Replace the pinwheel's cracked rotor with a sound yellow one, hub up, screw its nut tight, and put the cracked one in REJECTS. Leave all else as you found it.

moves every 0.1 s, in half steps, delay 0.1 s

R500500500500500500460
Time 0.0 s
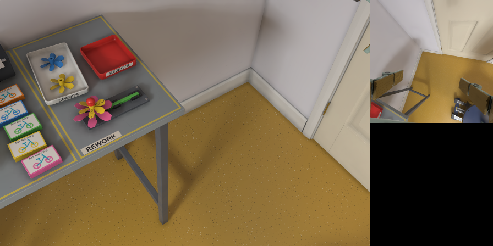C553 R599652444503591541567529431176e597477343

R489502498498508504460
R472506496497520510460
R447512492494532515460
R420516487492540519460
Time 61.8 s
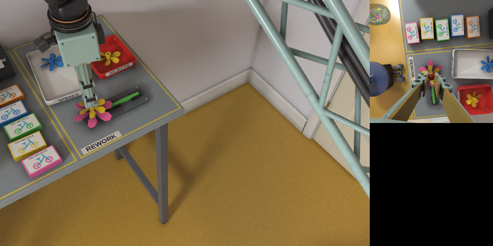C553 R447699419500600500470500595020e504526365

R500502500500580500500
R500504500500582500500
R500504500500580500500
R500502500500556500500
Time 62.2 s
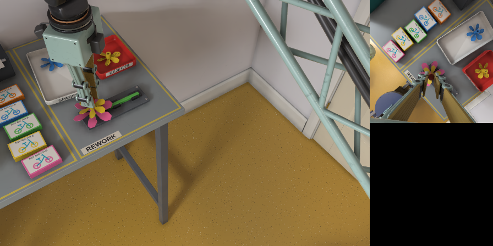C553 R447699419500600500530500596020e504526365

R500502500500524500500
hold
hold
R502502499500498500510
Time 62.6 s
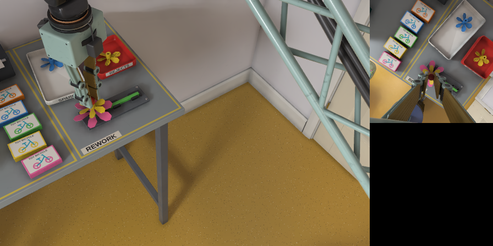C553 R447699419500600500546500589020e504526365

R502502499500490500508
R502502499500462500500
R500500500500432500500
R500498500500420500500
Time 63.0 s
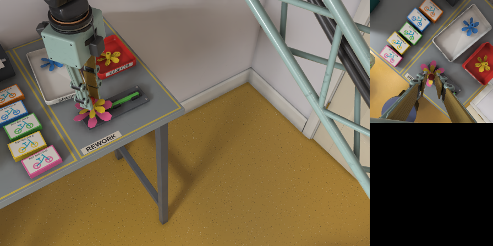C553 R447699419500600500528500596028e504526365

R500498500500418500500
R500500500500418500500
R500500500500418500500
R500500500500418500500
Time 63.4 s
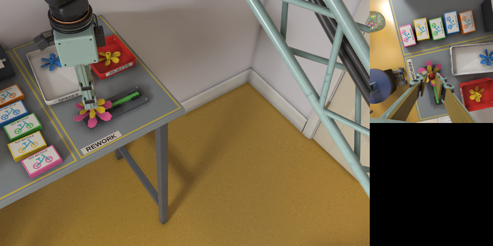C553 R447699419500600500467500594028e504526364

R500500500500418500500
R500500500500418500500
R500500500500420500500
R500500500500420500500
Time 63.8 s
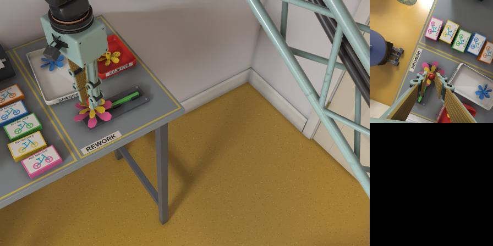C553 R447699419500600500419500558028e504526365

R500500500500418500500
R500500500500418500500
R500500500500418500500
R500500500500418500500
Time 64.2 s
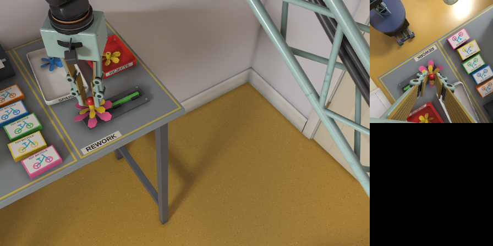C553 R447699419500600500400500500028e504526365

R500500500500418500500
R501500502502418499500
R501500502502418499500
R500500500500420500500
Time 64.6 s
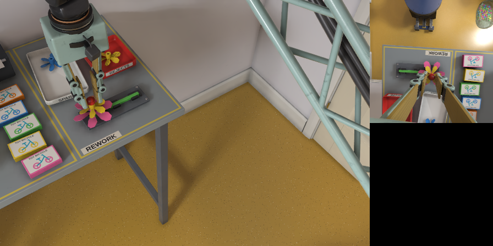C553 R448699419500600500418500442028e504526365

R500500500500420500500
R500500500500418500500
R499500498500418500500
R500500500500418500500
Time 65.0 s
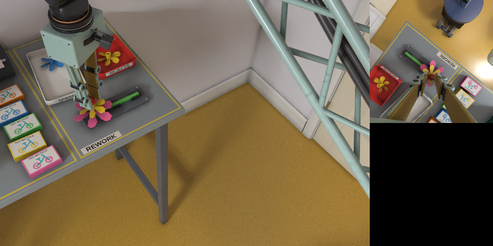C553 R447699419500600500467500406028e504526365

R500500500500420500500
R500500500500418500500
R500500500500418500500
R500500500500418500500
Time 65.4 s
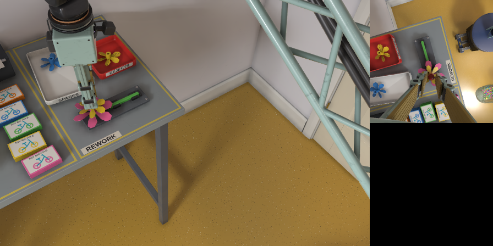C553 R447699419500600500527500404028e504526365

R500500500500418500500
R500500500500418500500
R500500500500418500500
R500500500500418500500
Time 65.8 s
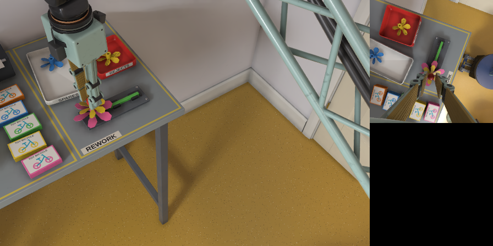C553 R447699419500600500578500437028e504526365

R500500500500420500500
R500500500500420500500
R498500501500418500500
R498500501500422500500
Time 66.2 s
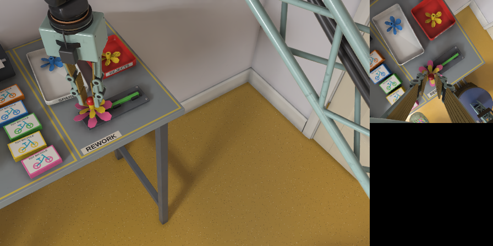C553 R447699419500600500600500493028e504526365

R500500500500444500500
R500500500500470500487
R500500500500488500500
hold
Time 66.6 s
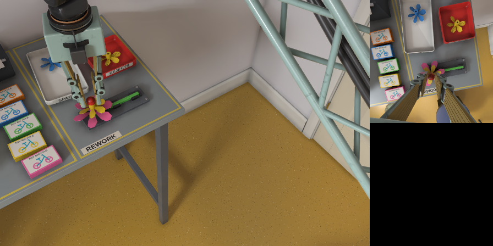C553 R447699419500600500596500529021e504526365

R500500500500528500500
R500500500500562500500
R500502500500578500492
R500502500500580500500
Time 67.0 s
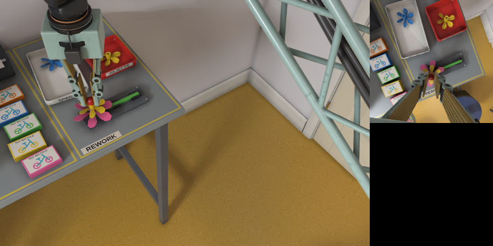C553 R447699419500600500600500500020e504526365

R500502500500580500500
R500502500500580500500
R500502500500580500500
R500502500500580500500
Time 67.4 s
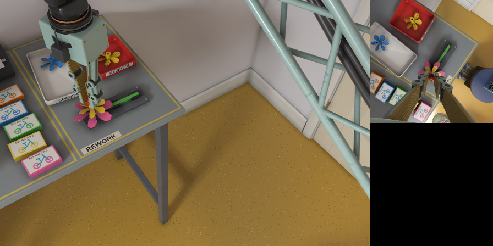C553 R447699419500600500582500443020e504526365

R500502500500580500500
R500502500500580500500
R500502500500580500500
R500502500500580500500
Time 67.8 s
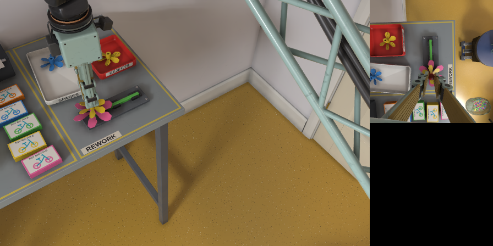C553 R447699419500600500536500407020e504526365

R500502500500580500500
R500502500500582500500
R500502500500580500500
R500502500500580500500
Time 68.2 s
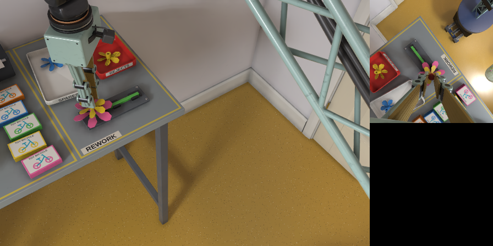C553 R447699419500600500476500403020e504526365

R500502500500580500500
R500502500500580500500
R500502500500580500500
R500502500500580500500
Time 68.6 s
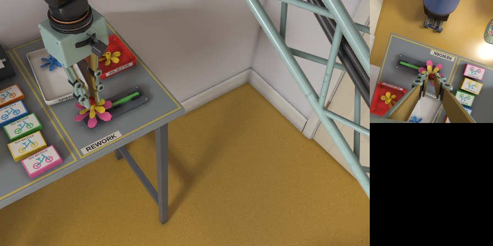C553 R447699419500600500425500433020e504526365

R500502500500580500500
R500502500500580500500
R500502500500580500500
R500502500500580500500
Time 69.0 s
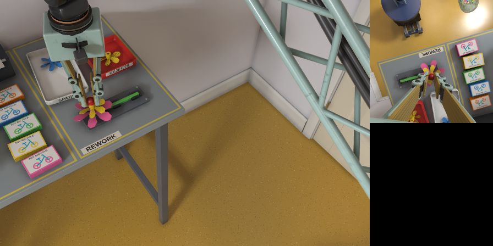C553 R447699419500600500401500488020e504526365

R500502500500580500500
R500502500500580500500
R500502500500580500500
R500502500500580500500
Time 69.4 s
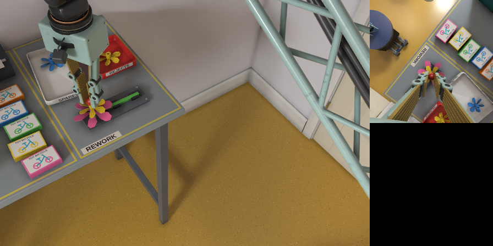C553 R447699419500600500411500546020e504526365

R500502500500580500500
R500502500500580500500
R500502500500580500500
R500502500500580500500
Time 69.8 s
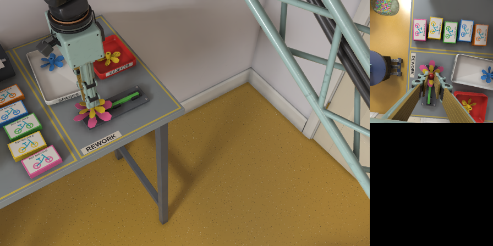C553 R447699419500600500453500588020e504526365

R500502500500580500500
R500502500500580500500
R500502500500580500500
R500502500500580500500
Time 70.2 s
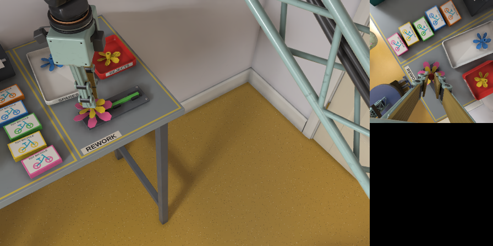C553 R447699419500600500512500599020e504526365

R500502500500562500500
R500502500500530500500
hold
hold
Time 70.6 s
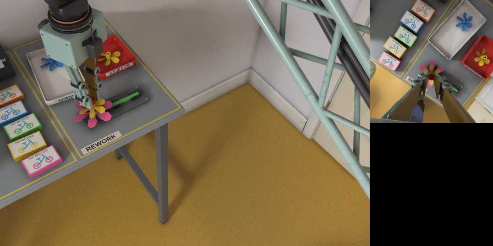C553 R447699419500600500546500589020e504526365

R500500500500496500510
R500500500500488500508
R500500500500460500500
R500500500500432500500
